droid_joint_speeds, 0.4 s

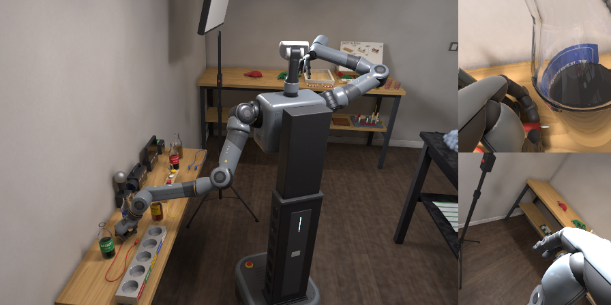R joints 51 109 -22 126 97 -73 44, 506 -315 518, 0 0 -100, 100 0 0, 96, tips 17 -13 122, 29 106 123, 6 107 125, -18 107 121. L joints -32 24 57 72 31 -51 37, -9 777 1, 18 -12 -98, 18 -97 15, 2, tips 16 -32 107, 25 -56 109, 6 -44 68, -13 -42 60. Torso joints 753. Base. Camera -1252 681 1084, 84 -26 -49, -29 -96 1

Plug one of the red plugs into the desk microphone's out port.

[0.00, 0.00, 0.00, 0.00, 0.00, 0.00, 0.00, 0.00, 0.000, 0.000, 0.000, 0.000, 0.000, 0.000, 0.000, 0.000, 0.000, 0.000, 0.000, 0.000, 0.00, 0.00, 0.00, 0.00, 0.00, 0.00, 0.00, 0.88, 0.001, 0.010, 0.000, 0.003, -0.021, 0.000, 0.000, 0.001, 0.011, 0.000, 0.003, 0.009, 0.000, 0.000, 0.000, 0.000]
